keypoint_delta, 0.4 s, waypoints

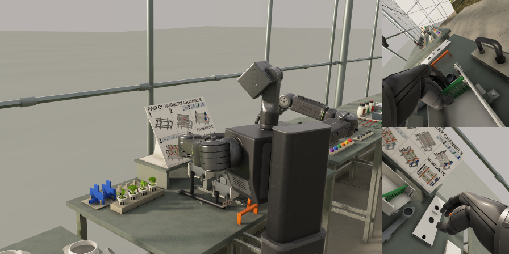R 366 491 1962, -11 99 9, -76 -14 63, 20, tips 12 23 105, 20 56 105, 5 56 105, -8 34 55, -18 33 49. L 336 648 1794, 7 100 3, -63 6 -78, 20, tips 12 -22 104, 20 -55 105, 5 -54 105, -8 -35 50, -18 -33 46. Base. Camera 1545, 0 24 97, 100 -2 0

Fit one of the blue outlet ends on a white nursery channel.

R500500500496499503503501497t500500500i500500500m500500500r500500499l500500500 L500468500497499496503499503t500499500i500499500m500499500r500501504l500500502 B500500500
